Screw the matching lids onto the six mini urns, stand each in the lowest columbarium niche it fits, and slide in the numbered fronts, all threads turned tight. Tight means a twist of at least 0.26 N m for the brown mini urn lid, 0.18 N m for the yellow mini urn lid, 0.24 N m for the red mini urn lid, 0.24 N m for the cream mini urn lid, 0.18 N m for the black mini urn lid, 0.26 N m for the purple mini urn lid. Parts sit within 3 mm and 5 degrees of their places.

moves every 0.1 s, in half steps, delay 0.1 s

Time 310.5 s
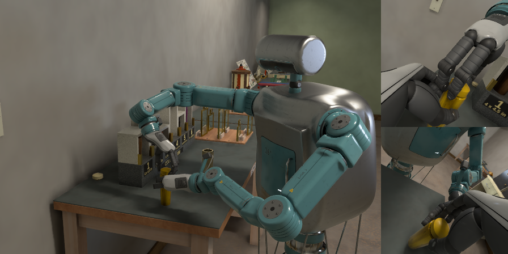C515 R484624579501600500582499443046t515516624i521577626m504577625e497569650 L484634577465538586593502537034t515479625i521429625m504430625e563621485

R500500500501474502500
hold
hold
R498502501500502500500t500503500i500497500m500498500
Rt500506500i500495500m500495500 Lt500474493i499518495m500507498
R500502500500502500500i500495500 Lt501466488i499523492m500509497
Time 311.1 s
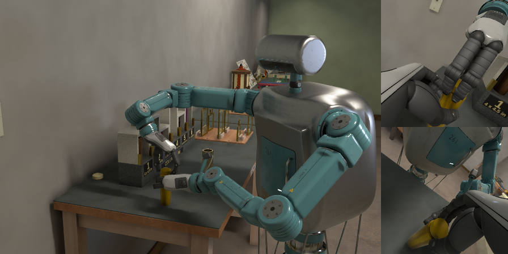C515 R484624579500600500588500453044t515517624i521576626m504576625e496570647 L484634577465538586593502537034t515478625i521429625m504430625e563621485

R500500500500504500500t500505500i500494500m500495500 Lt502466488m500510497
Rt500504500i500494500m500495500 Lt502465488i499524492
R500500500500502500500t500499500i500497500m500495500
R500500500500504500500i500500499m500495500
R498500501500510500500t500501500i500498500m499500500
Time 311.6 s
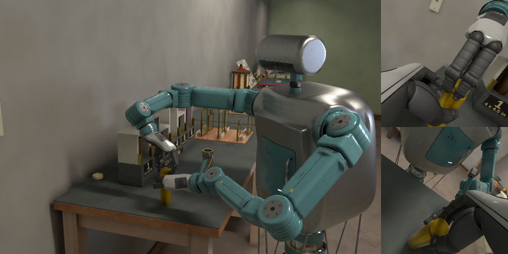C515 R484624579500600500587500451034t515520625i521570626m504568625e496570648 L484634577465538586593502537032t515478625i521430625m504431625e563621485

R498500501500520500500t501515497i499490498m500498499
R500502500500532500500t502524494i499483496m500494497
R500502500500546500500t502525493i499483495m500492497e516492541
R500500500500558500500i499482494m500491497
R498500501500576500500t503525493
